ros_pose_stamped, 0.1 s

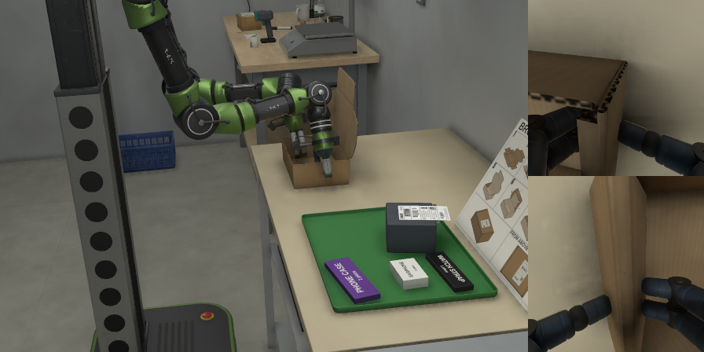R 535 -113 854, 8 27 -96, -1 96 27, 24, tips 0 -11 126, 12 30 132, -12 29 132. L 498 123 830, 13 -16 -98, 2 99 -16, 2, tips 0 8 122, 12 -11 130, -12 -11 129. Base. Camera 210 -1882 1589, 8 92 -38, 99 -11 -5
right_pose: {position: {x: 0.5347, y: -0.1130, z: 0.8541}, orientation: {x: 0.000, y: 0.990, z: 0.135, w: 0.043}}
right_gripper: {position: 0.0238}
right_thumb: {thumb_x: 0.0000, thumb_y: -0.0113, thumb_z: 0.1258}
right_index: {index_x: 0.0115, index_y: 0.0299, index_z: 0.1319}
right_middle: {middle_x: -0.0115, middle_y: 0.0293, middle_z: 0.1322}
left_pose: {position: {x: 0.4982, y: 0.1232, z: 0.8304}, orientation: {x: 0.007, y: 0.995, z: -0.080, w: 0.064}}
left_gripper: {position: 0.0017}
left_thumb: {thumb_x: 0.0000, thumb_y: 0.0078, thumb_z: 0.1224}
left_index: {index_x: 0.0115, index_y: -0.0108, index_z: 0.1300}
left_middle: {middle_x: -0.0115, middle_y: -0.0112, middle_z: 0.1286}
base: {forward: 0.0000, left: 0.0000, turn_left: 0.000}

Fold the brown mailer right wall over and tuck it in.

right_pose: {position: {x: 0.5353, y: -0.1114, z: 0.8491}, orientation: {x: 0.000, y: 0.991, z: 0.130, w: 0.042}}
right_gripper: {position: 0.0083}
right_thumb: {thumb_x: 0.0000, thumb_y: -0.0056, thumb_z: 0.1225}
right_index: {index_x: 0.0115, index_y: 0.0263, index_z: 0.1308}
right_middle: {middle_x: -0.0115, middle_y: 0.0268, middle_z: 0.1316}
left_pose: {position: {x: 0.4962, y: 0.1227, z: 0.8167}, orientation: {x: 0.007, y: 0.995, z: -0.078, w: 0.058}}
left_gripper: {position: 0.0000}
left_thumb: {thumb_x: 0.0000, thumb_y: -0.0028, thumb_z: 0.1189}
left_index: {index_x: 0.0115, index_y: 0.0040, index_z: 0.1234}
left_middle: {middle_x: -0.0115, middle_y: 0.0017, middle_z: 0.1230}
